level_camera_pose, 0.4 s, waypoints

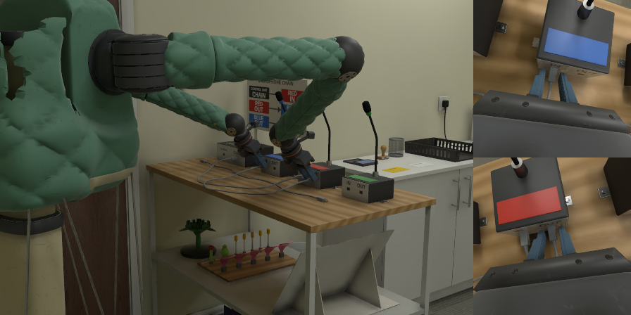R 259 485 2139, 51 78 35, 57 0 -82, 27. L 95 486 2377, 51 79 34, 56 0 -83, 27. Base. Camera 529, 0 19 98, 100 0 0
R565621785551578535557500418027 L524621844551579534556500417027 B500500500

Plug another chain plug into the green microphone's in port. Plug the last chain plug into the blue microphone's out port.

R562610776556579525541500409027 L511610851545579543569500428027
